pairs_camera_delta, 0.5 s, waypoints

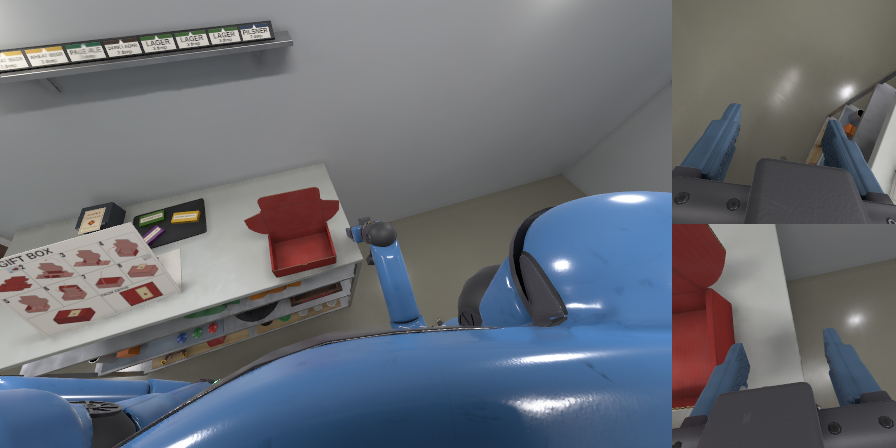R 83 20 814, -16 -5 99, 96 -24 15, 70. L -615 403 359, -54 76 36, -64 -65 41, 76. Base. Head -17 58. Camera 846, 0 -53 -85

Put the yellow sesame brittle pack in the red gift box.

R: position x=+0 y=+0 z=+0 | L: position x=+0 y=+0 z=+0 | base forward=-6 left=+19 turn_left=-4.8
